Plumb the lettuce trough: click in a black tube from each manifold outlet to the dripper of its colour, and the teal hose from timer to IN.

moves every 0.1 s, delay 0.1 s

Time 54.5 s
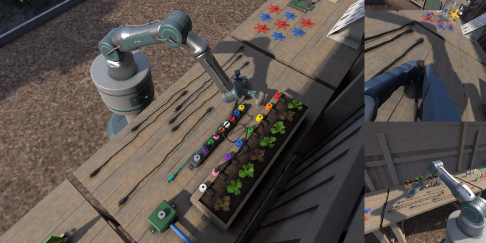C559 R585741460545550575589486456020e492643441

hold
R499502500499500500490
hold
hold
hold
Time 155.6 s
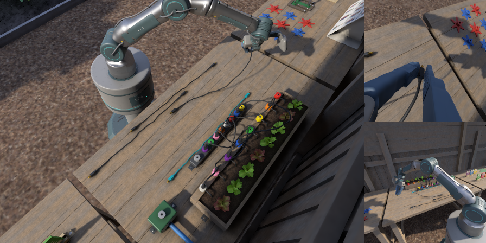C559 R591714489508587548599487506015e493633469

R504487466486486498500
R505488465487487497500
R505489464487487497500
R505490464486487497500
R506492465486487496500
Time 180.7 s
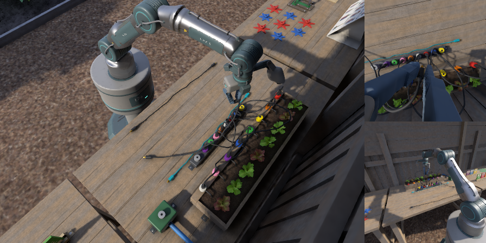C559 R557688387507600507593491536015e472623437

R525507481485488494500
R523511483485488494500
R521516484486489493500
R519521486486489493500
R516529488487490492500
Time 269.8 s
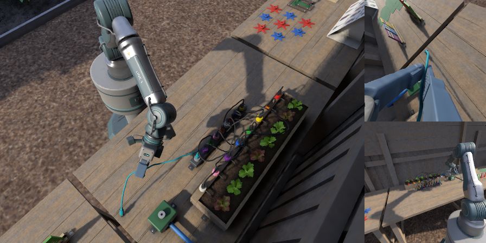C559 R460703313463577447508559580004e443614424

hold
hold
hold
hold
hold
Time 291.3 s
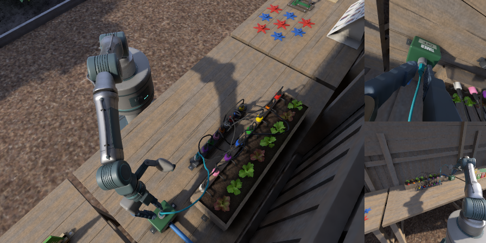C559 R478713287541589481553494585020e432644392

R475455519499490502500
R475455521499487502500
R474456522499485502500
R475458522498484502540
R475460522498483502540
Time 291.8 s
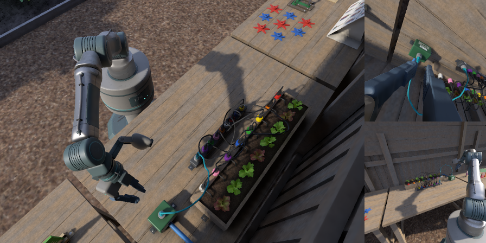C559 R465690296542590487537496593020e424632399

R478465521499484502538
R483473517499486502500
R489483512499490501500
R495492506
R498497503
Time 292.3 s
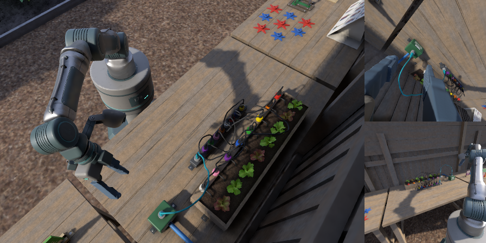C559 R455674305542590495511500599060e419628402

hold
hold
hold
hold
hold
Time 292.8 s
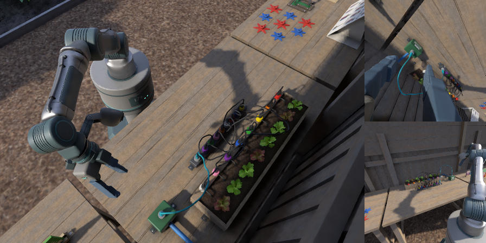C559 R454673305542590495511500599060e419628402

hold
hold
hold
hold
hold
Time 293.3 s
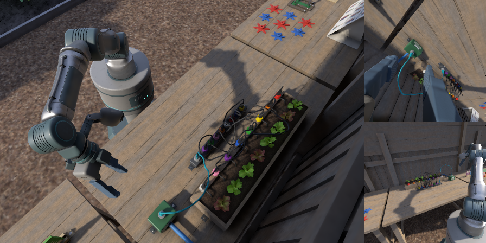C559 R454673305542590495511500599060e419628402

done
